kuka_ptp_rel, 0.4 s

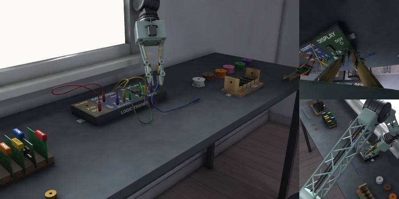R joints 69 61 87 34 58 -149, 453 -662 69, 33 46 -82, -82 58 0, 21. Torso joints 224. Camera 1311 154 466, -66 -65 -37, -70 71 -1

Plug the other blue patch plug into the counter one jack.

PTP_REL {A1 0.11, A2 -0.96, A3 0.04, A4 -0.29, A5 1.25, A6 0.62}
GRIP(29.6)
